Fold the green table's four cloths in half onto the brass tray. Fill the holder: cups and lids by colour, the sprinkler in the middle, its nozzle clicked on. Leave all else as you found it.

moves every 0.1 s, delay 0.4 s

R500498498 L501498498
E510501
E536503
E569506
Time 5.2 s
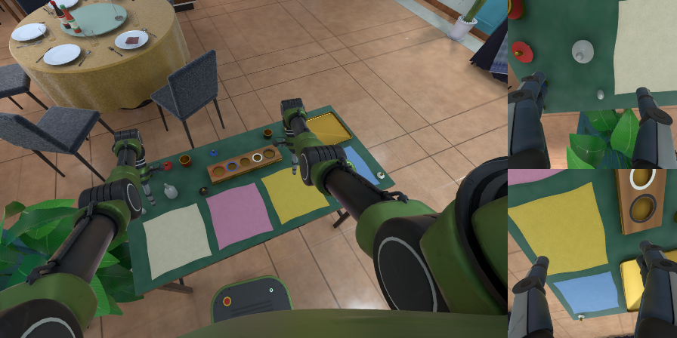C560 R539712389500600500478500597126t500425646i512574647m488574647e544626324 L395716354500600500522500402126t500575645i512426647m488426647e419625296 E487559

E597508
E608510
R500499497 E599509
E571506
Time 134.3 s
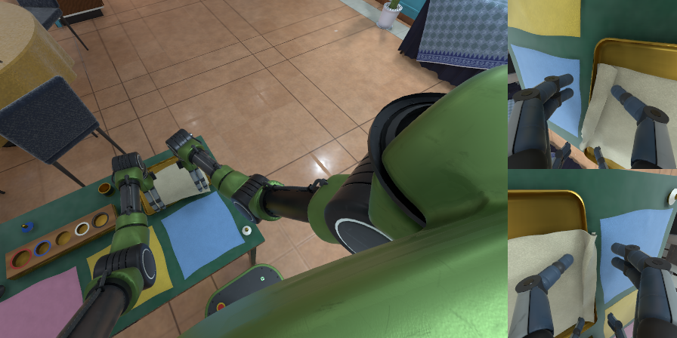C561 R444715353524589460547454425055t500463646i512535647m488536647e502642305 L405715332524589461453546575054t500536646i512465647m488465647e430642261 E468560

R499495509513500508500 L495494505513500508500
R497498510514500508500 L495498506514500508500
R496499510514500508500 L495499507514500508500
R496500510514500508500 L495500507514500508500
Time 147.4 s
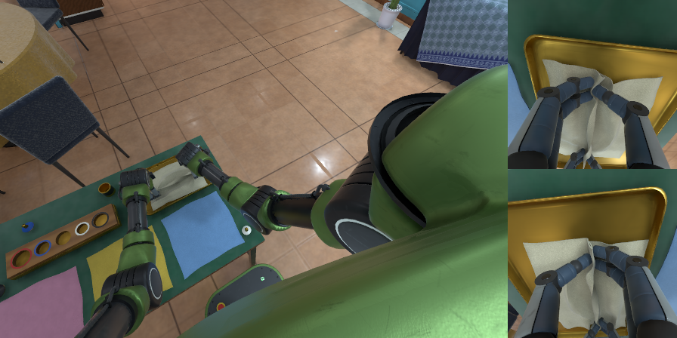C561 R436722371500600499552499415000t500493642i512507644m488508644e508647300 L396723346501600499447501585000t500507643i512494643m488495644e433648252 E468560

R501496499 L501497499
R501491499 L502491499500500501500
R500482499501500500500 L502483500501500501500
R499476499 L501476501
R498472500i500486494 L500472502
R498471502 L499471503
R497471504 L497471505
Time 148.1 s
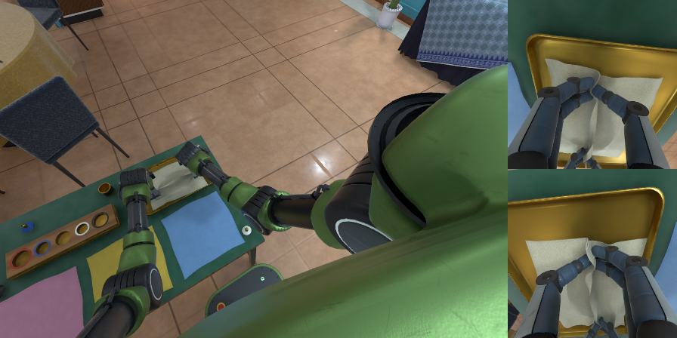C561 R436721370501600499552499415000t500494642i512507644m488507644e509647299 L396721345500600499447501585000t500507642i512494643m488495644e434648251 E468560

R497472506 L496472506
R496472507 L496472507
R496472508 L496472507
R495472509m500486493 L495472508
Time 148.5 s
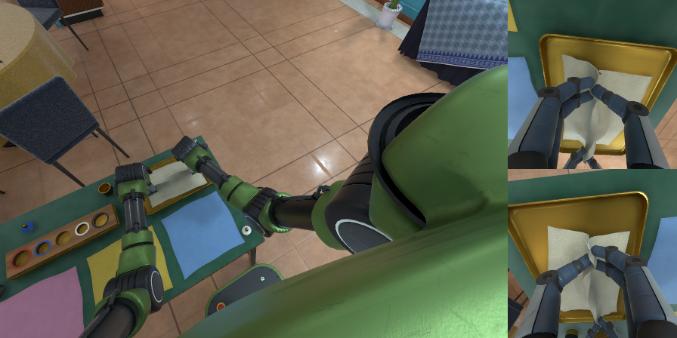C561 R435712371500600500552500415000t500494642i512507644m488507644e509648299 L396712346500600500447500585000t500507642i512495643m488495644e434648250 E468560

R494473510 L494473509
R493474511 L493475511
R493475513 L492475513
R492476514 L492476514
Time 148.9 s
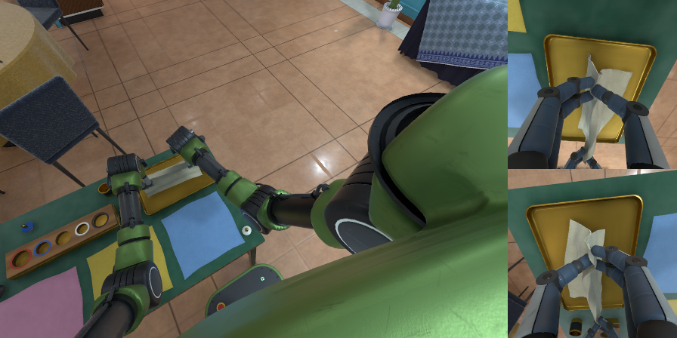C561 R434703373500600500552500415000t500494642i512507644m488507644e508647300 L394703349500600500447500585000t500507642i512495643m488495644e434647252 E468560

R492478515 L491477515
R491479515 L491479514
R492482513 L492481513
R494486511 L494486510
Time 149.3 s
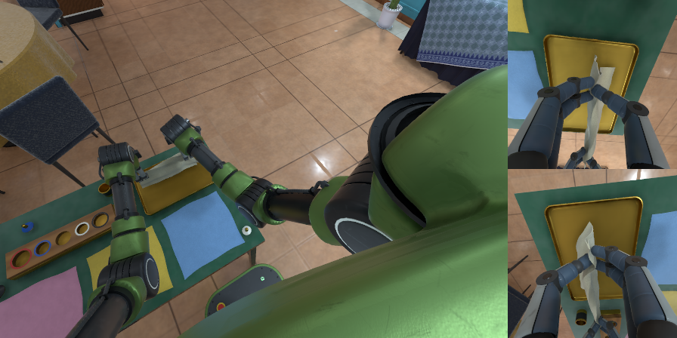C561 R431694377500600500552500415000t500494642i512507644m488507644e505644303 L392695353500600500447500585000t500507642i512495643m488495644e432645256 E468560

R496490507 L496490507
R498494504 L497494504
hold
hold
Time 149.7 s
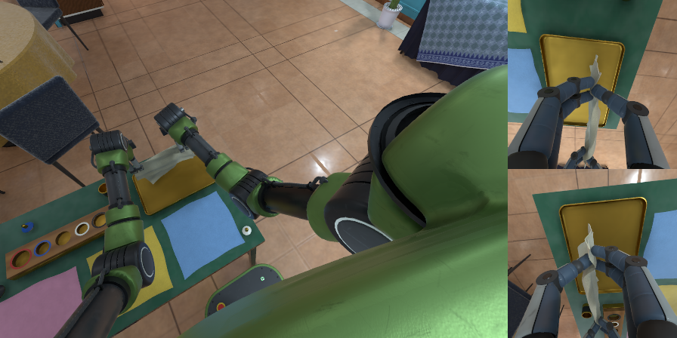C561 R428688382501600500553500415000t500494642i512507644m488507644e501640308 L389688358500600500447500585000t500507642i512495643m488495644e429641261 E468560

R501499499
hold
hold
hold
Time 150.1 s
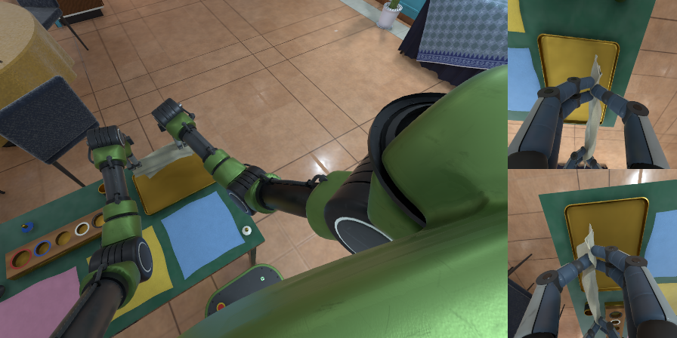C561 R427686384501600500552500415000t500494642i512507644m488507644e499638309 L388686359500600500447500585000t500507642i512495643m488495644e428639264 E468560

hold
hold
hold
hold
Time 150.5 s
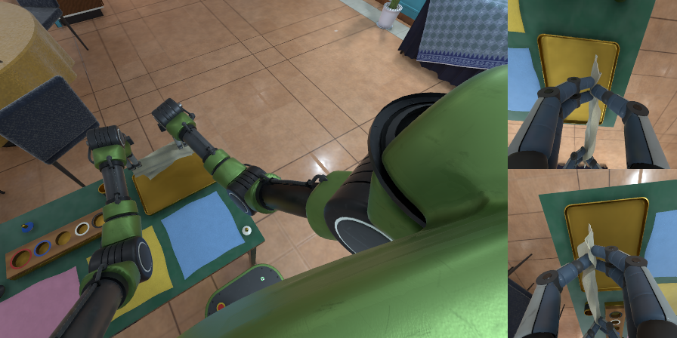C561 R427686384500600500552500415000t500494642i512507644m488507644e499638309 L388686360500600500447500585000t500507642i512495643m488495644e428639264 E468560

hold
hold
hold
hold
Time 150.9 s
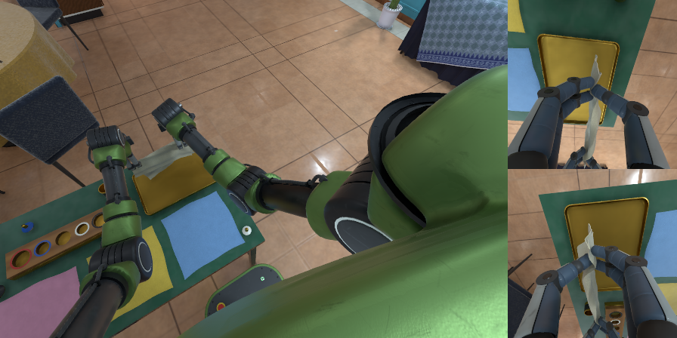C561 R427686384500600500552500415000t500494642i512507644m488507644e499638309 L388686360500600500447500585000t500507642i512495643m488495644e428639264 E468560

hold
hold
hold
hold
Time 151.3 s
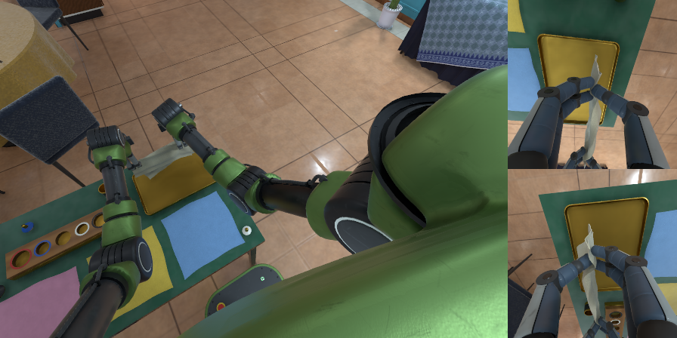C561 R427686384500600500553500415000t500494642i512507644m488507644e499638309 L388686359500600500447500585000t500507642i512495643m488495644e428639264 E468560

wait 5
R499499503501500501500 L499498502501500501500
R496498507502500502500 L496498506502500501500
R493497513503500502500 L493497512503500502500
R490498516504500503500 L490496516504500503500
R489498518505500504500 L489496519506500504500
R489498518507500504500 L489497519507500504500
R492501513508500505500 L492502514508500505500
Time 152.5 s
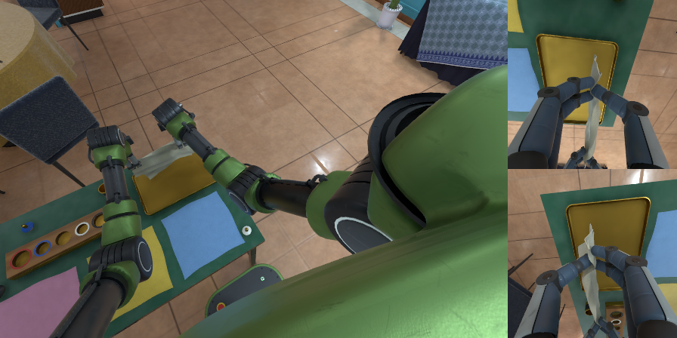C561 R426686385500600501553501415000t500494642i512507644m488507644e499638310 L387686360499600501447499585000t500507642i512495643m488495644e428639264 E468560

R495505508509500506500 L494506509509500505500
R499511502508500505500 L498514503508501505500
R501515498506500504500 L500518500507501504500
R502517495505500503500 L501522498505500503500
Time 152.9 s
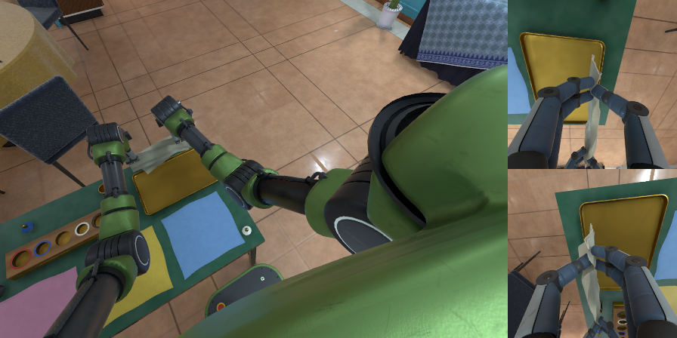C561 R423686391496600506552507415000t500494642i512507644m488507644e497635312 L384685366496600506448493585000t500507642i512495643m488495644e427636267 E468560

R504519493505500503500 L502524497505500503500
R506518490505500503500 L504523494505500503500
R508516488506500504500 L507522489505500503500
R510515485506500504500 L508519486506500503500
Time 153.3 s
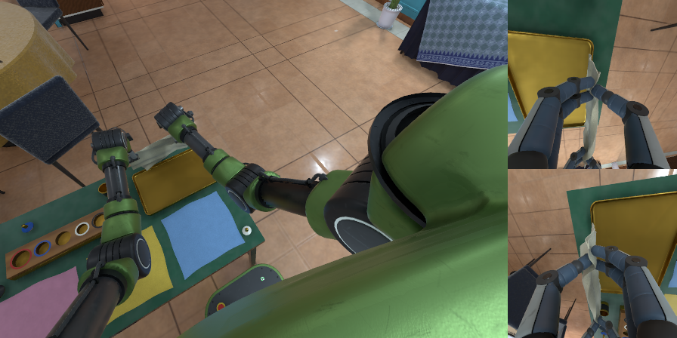C561 R421688393490598515552518416000t500494642i512507644m488507644e499637310 L382689369490598515449482584000t500507642i512495643m488495644e427638265 E468560

R511515483505500503500 L509518484506500503500
R511515482505500503500 L509517484505500503500
R511515482505500503500 L509517485504500503500
R511515482504500503500 L509516485504500503500
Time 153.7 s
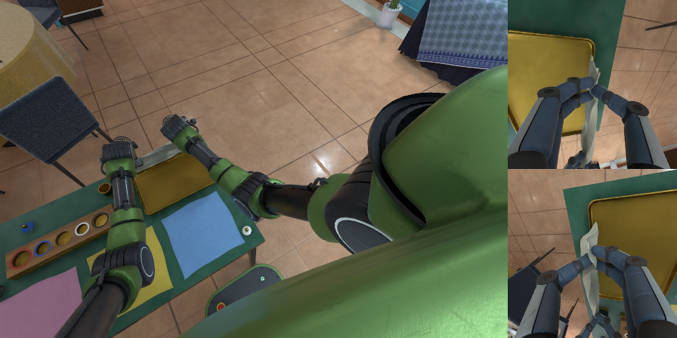C561 R423695391487597521551524417000t500494642i512507644m488507644e503642306 L383697368487597521449476583000t500507642i512495643m488495644e430641261 E468560

R511515482504500502500 L509515485504500503500
R511515482504500502500 L510513484504500503500
R511515482504500502500 L510512484504500502500
R511514482503500502500 L510512483504500502500
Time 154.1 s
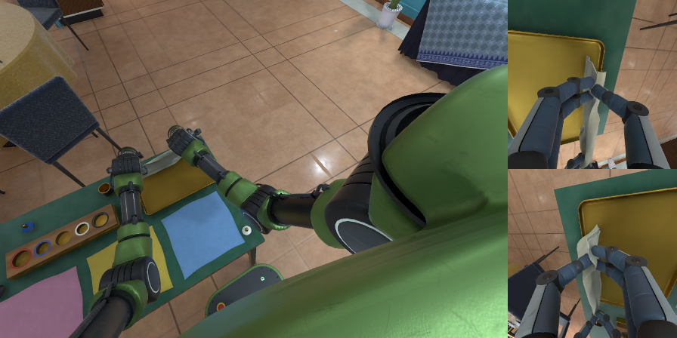C561 R426700386483595526550531419000t500494642i512507644m488507644e509647299 L385703364484595526450469581000t500507642i512495643m488495644e433646253 E468560

R511514482503500502500 L510511483504500502500
R511514481503500502500 L510511483504500502500
R511514481504500502500 L510511484503500502500
R512514481504500502500 L510511483503500502500
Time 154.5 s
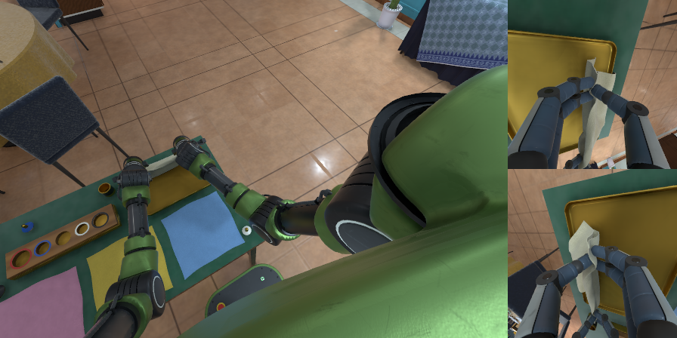C561 R429705380481593531549536421000t500494642i512507644m488507644e515651293 L388708359481593531452464580000t500507642i512495643m488495644e436650246 E468560

R511513481503500502500 L511511483503500502500
R512513481503500502500 L511510482503500502500
R511513481503500502500 L511510482503500502500
R511512482503500502500 L510509483503500502500
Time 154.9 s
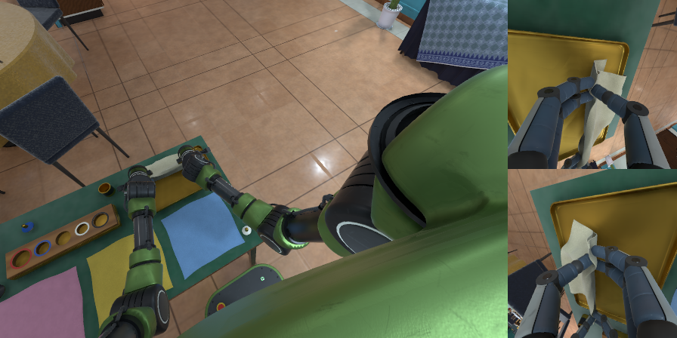C561 R433710374479592534548540422000t500494642i512507644m488507644e520654288 L392712354479591535452459578000t500507642i512495643m488495644e439653239 E468560

R510510483503500502500 L510507485
R508508487 L508506488502500501500
R505505491 L506504491
R503503495
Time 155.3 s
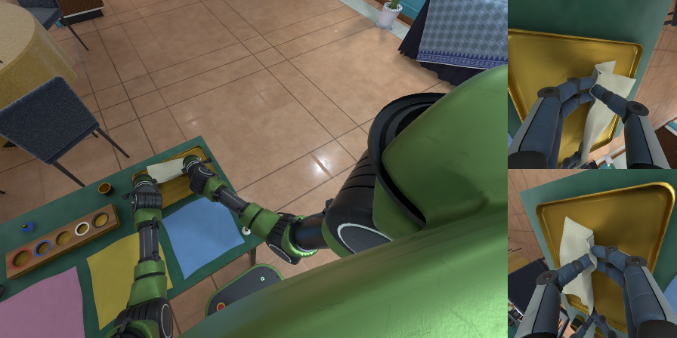C561 R436715368477590538547544424000t500494642i512507644m488507644e525656282 L395716348477590538453456577000t500507642i512495643m488495644e441655233 E468560

hold
hold
hold
Rt500514493i500489495m500489495 Lt500486492i500510496m500510495
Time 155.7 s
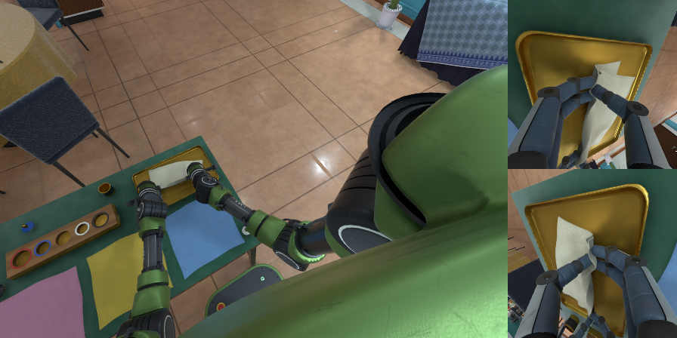C561 R439718364475588540546547425000t500494642i512507644m488507644e529657279 L398718344476588540454453576000t500507642i512495643m488495644e443656228 E468560

Rt500502499i500499499m500499499 Lt500497498i500500499m500499500
Rt500488503i500511502m500511502 Lt500511502i500488502m500487502
Rt500483504i500515502m500515502 Lt500516503i500484503m500483503
Rt500482504i500515502m500515502 Lt500517503i500484503m500484502
Rt500490502i500508501m500509501 Lt500509502i500491502m500491501
Rt500497500m500503500
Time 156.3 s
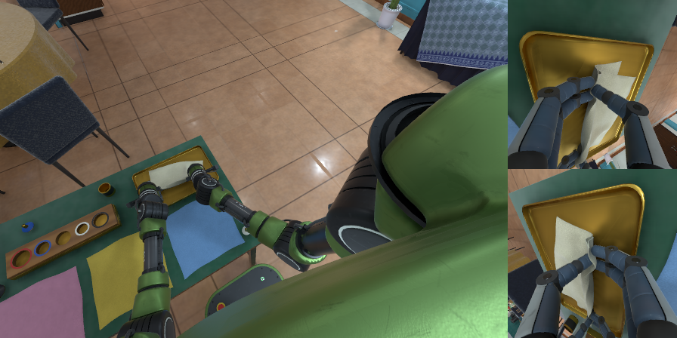C561 R439718363475588540546547425000t500494642i512507644m488507644e530657279 L398718343476588540454453575000t500507642i512494644m488495644e443656227 E468560

Lm500499500
hold
hold
hold
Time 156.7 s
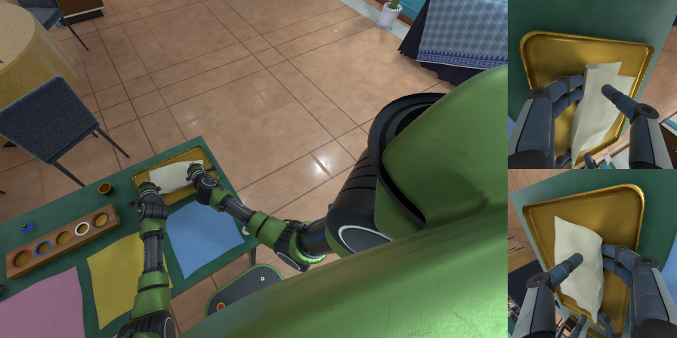C561 R439718363475588540546547425028t500477646i512522647m488522647e530657279 L398718343476588540454453575027t500523645i512478647m488478646e443656227 E468560

hold
R501499498499500500500 L501499498499500500500
R502499497497500498500 L502499496497500498500
R504499494494500496500 L504499494494500497500
R505498492491500494500 L505499492491499495500
R507497490489500493500 L507498490489499493500
R507497489488500493500 L507498489488500492500
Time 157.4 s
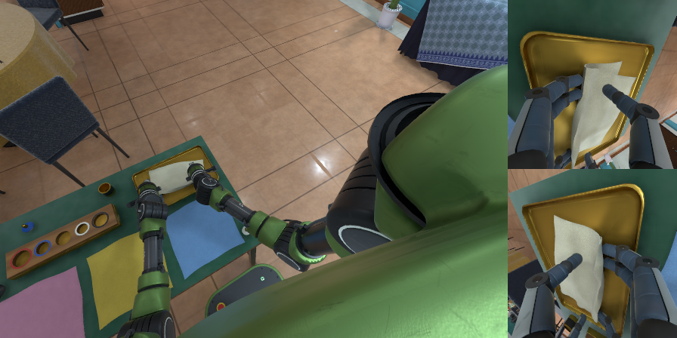C561 R439718363475589539546546424028t500477645i512522647m488522646e530657279 L398718343476589539454454576029t500523646i512478647m488478646e443656227 E468560

R507497488487500492500 L508498488488500492500
R507496487487500492500 L509497487487500492500
R507495486487500492500 L509495487487500492500
R507494487487500492500 L508494488487500492500
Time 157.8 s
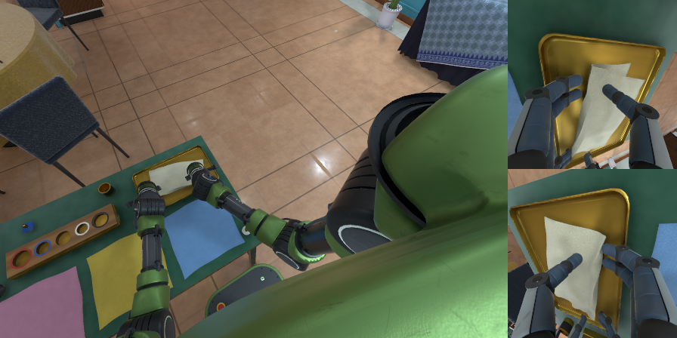C561 R441718360482594530549535420028t500477645i512522647m488522646e529657279 L400718340481594530451465579029t500523646i512478647m488478646e443656228 E468560

R507490489488500493500 L506490491488500493500
R508484493490500494500 L503484495490500494500
R509478496492500495500 L501478499492500495500
R509473498494500496500 L499474502494500496500
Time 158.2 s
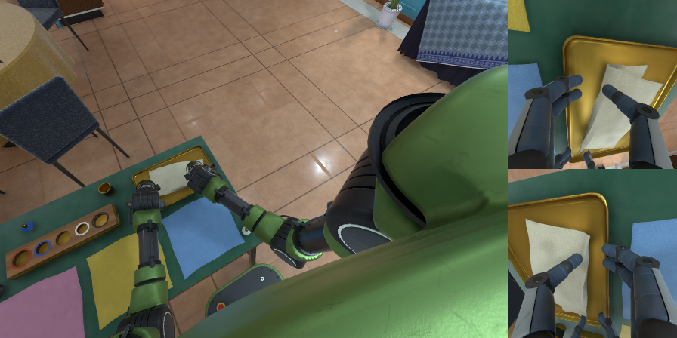C561 R444717356490598516551519416028t500477645i512522647m488522646e528656281 L403718336490598516448481583029t500523646i512478647m488478646e442656230 E468560

R510472499495500497500 L496475507495500497500
R511475499496500498500 L493482513496500498500
R512481499 L489490520
R511487498 L488496525
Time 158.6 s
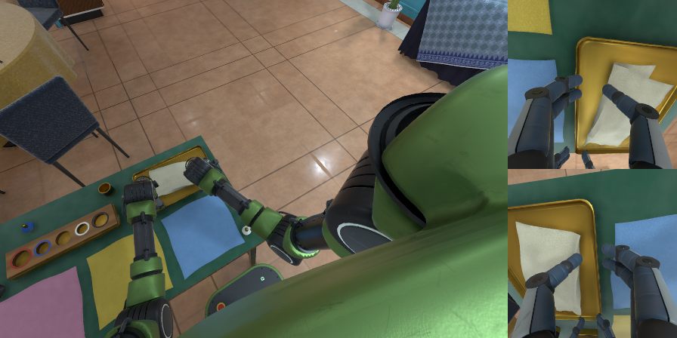C561 R446713353497600506552507415028t500477645i512522647m488522646e526656282 L404714334496600506447493585029t500523646i512478647m488478646e441655233 E468560

R509492498 L487499527
R507494498 L487500528
R506496498 L487500528
R505497498 L487500528
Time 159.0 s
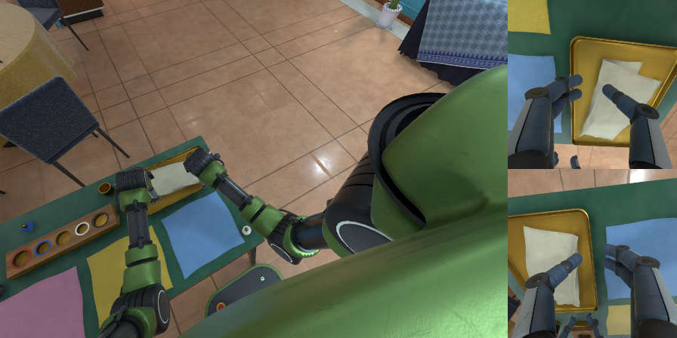C561 R450704353499600500552501415028t500477645i512522647m488522646e526656283 L401707339499600500447499585029t500523646i512478647m488478646e438653240 E468560

R504498498 L487501528
R504498498 L487502528
R503498498 L487502527
L488502525
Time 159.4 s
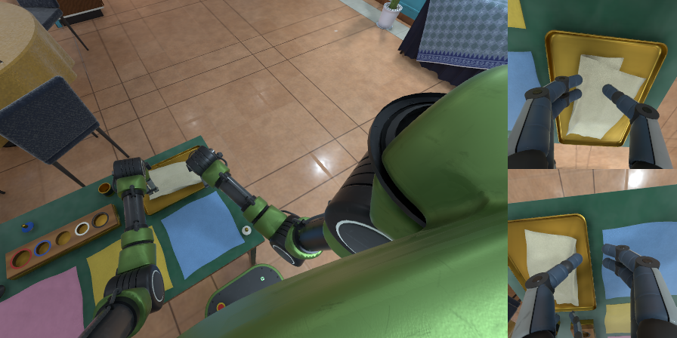C561 R452702353499600500552501415028t500477645i512522647m488522646e528656282 L396707349499600500447500585029t500523646i512478647m488478646e435648250 E468560

R502499498 L490502520
L493501514
L496500508
L498499504
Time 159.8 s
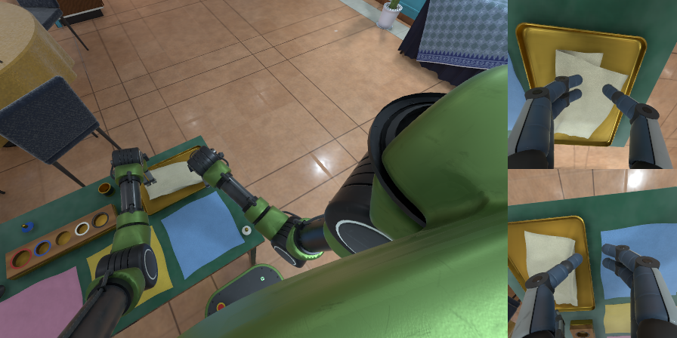C561 R453702352499600500552500415028t500477645i512522647m488522646e528656281 L392709358499600500447500585029t500523646i512478647m488478646e431642261 E468560

L499499501500500500500
hold
hold
hold
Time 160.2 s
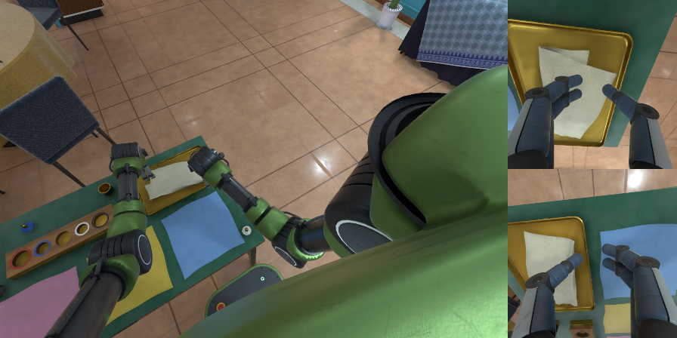C561 R454702352499600500552500415028t500477645i512522647m488522646e529656281 L390709363499600500447500585029t500523646i512478647m488478646e428636268 E468560

L501502501
L502506503
L502510506
L502514508
L501516508
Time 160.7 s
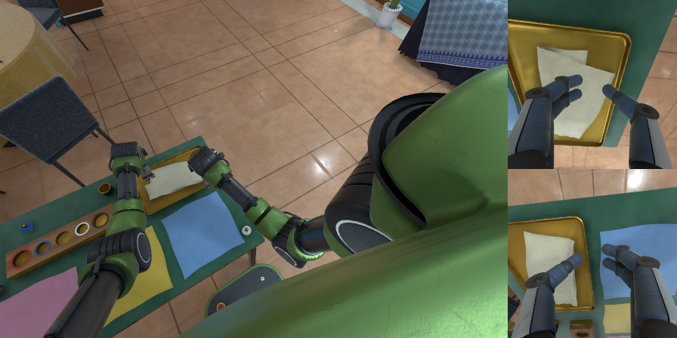C561 R454702352499600500552500415028t500477645i512522647m488522646e529656281 L389709364499600500447500585029t500523646i512478647m488478646e427636269 E468560

L501518506500501499500
L501518503
L501516500
L501512499
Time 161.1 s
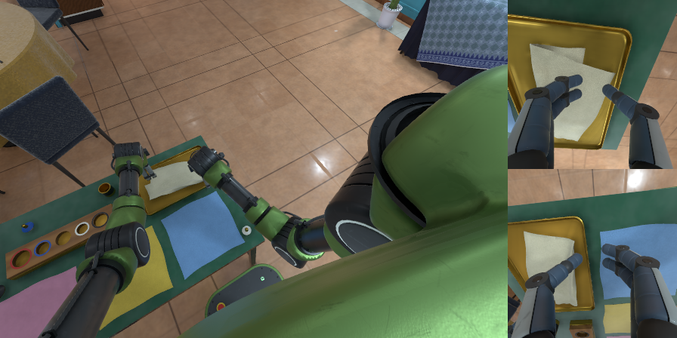C561 R454702352499600500552501415028t500477645i512522647m488522646e529656281 L389712366499600500447500585029t500523646i512478647m488478646e427633272 E468560

L501508498
hold
hold
hold
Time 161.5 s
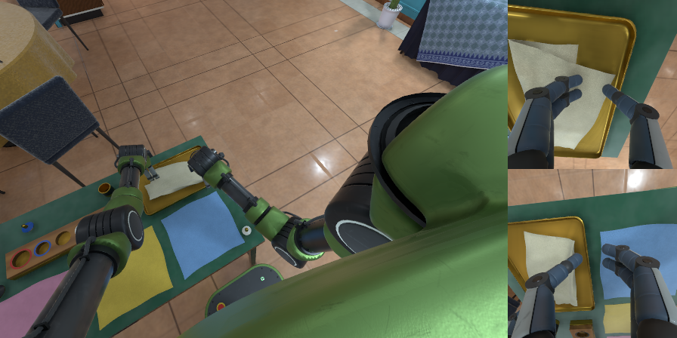C561 R454702352499600500552500415028t500477645i512522647m488522646e529656281 L390719368500600500448501585029t500523646i512478647m488478646e424625279 E468560

hold
hold
hold
L501499497
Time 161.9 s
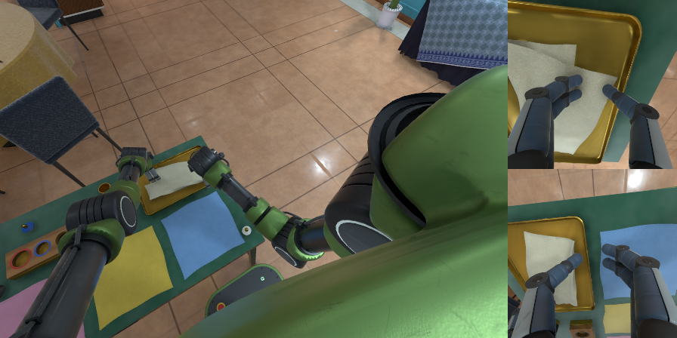C561 R454702352499600500552500415028t500477645i512522647m488522646e529656281 L390722368500600500448500585029t500523646i512478647m488478646e423618284 E468560

hold
L502499497
L502499497
hold
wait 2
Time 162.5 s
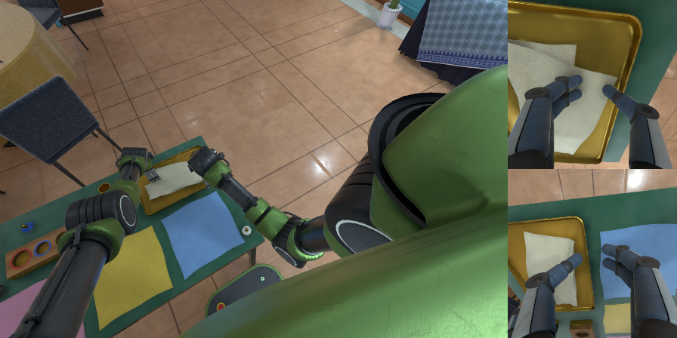C561 R454702352499600500552500415028t500477645i512522647m488522646e529656281 L390722368500600500448500585029t500523646i512478647m488478646e423618284 E468560

L501499497t500494500i500505500m500505500
hold
L501500497t500494500i500505500
Lt500494500i500505500m500505500
Lt500494500i500505500m500505500
